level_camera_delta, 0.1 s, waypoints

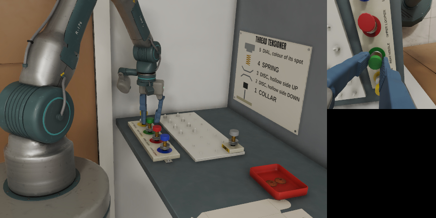R -51 457 1172, -1 100 -1, -99 0 10, 29. Base. Camera 517, 1 33 94, 100 -2 0

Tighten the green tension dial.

R505499508500582499472 B500500500
